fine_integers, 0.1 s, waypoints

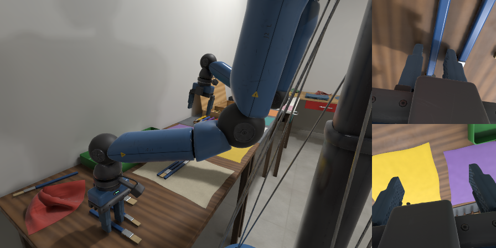R 441 -196 223, 14 1 -99, 99 0 14, 94. L 385 368 18, 0 0 -100, 3 -100 0, 32. Base. Camera -2 626 456, 50 -80 -32, -84 -54 4
44068,-19589,22282,21458,21548,1584,9400,38462,36828,1821,31401,515,55,3156,0,0,0

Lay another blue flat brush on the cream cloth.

44067,-19595,22283,21459,21549,1586,9400,38465,36776,1545,31411,507,74,3156,-40,-7,-2
